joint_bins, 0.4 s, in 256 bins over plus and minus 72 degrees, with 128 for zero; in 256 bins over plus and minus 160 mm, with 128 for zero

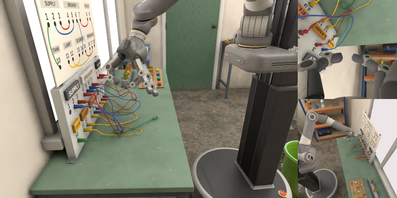R joints -55 44 -53 105 -80 -55 -5, 683 248 232, 38 40 -83, -87 47 -17, 22, tips 0 -24 158, 30 125 157, 0 21 160, -30 123 158. Torso joints 820. Camera 623 925 479, -5 -91 -41, -100 8 -4

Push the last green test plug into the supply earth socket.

152 130 139 120 122 90 100 37 128 128 128 128 128 128 128 128 128 128 128 128 128
